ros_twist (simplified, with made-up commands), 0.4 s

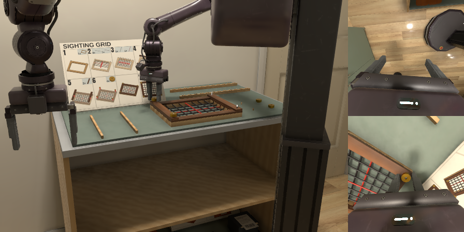R 446 -398 59, 0 0 -100, 97 -24 0, 32. L 450 329 161, 0 0 -100, -88 -47 0, 110. Base. Camera -15 939 463, 26 -91 -32, -96 -27 0

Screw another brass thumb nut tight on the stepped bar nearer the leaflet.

right_twist: {linear: {x: -0.001, y: -0.001, z: 0.001}, angular: {x: 0.00, y: 0.00, z: 0.31}}
right_gripper: {position: 0.000}
left_twist: {linear: {x: 0.000, y: 0.000, z: 0.000}, angular: {x: 0.00, y: 0.00, z: 0.00}}
left_gripper: {position: 0.110}
cmd_vel: {linear: {x: 0.000, y: 0.000}, angular: {z: 0.000}}
